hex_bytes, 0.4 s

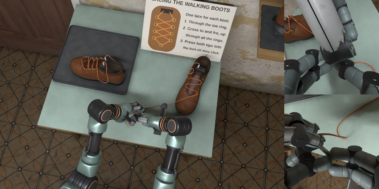R 15 1229 356, -55 78 30, 80 59 -5, 0, tips 0 -8 129, 12 6 130, -12 3 129. L 0 1207 383, 61 77 20, -50 57 -66, 0, tips 0 7 146, 12 -8 147, -12 -6 147. Base. Camera 2144, 1 93 36, 100 -1 0

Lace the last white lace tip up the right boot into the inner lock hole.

800800800800800800FB08007BD80580085F818800840807800800800800800800FFF8007E67F780081C7F68008297F6800800800
